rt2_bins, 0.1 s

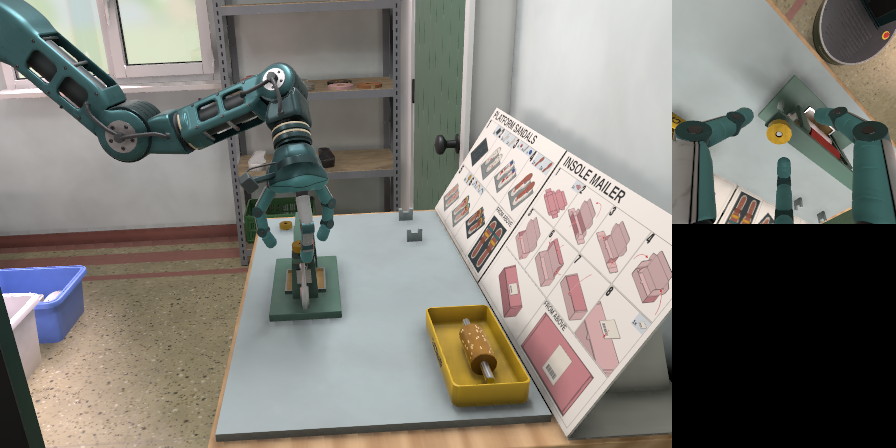R 586 -120 1044, -1 0 -100, -25 97 0, 80, tips 0 -49 153, 42 24 153, -41 24 152. Base. Camera 656 -984 1413, -1 93 -37, 100 0 -4

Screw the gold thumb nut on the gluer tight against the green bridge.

0 127 129 128 128 128 141 98 128 128 128 128 128 128 128 128 128 128 128 128
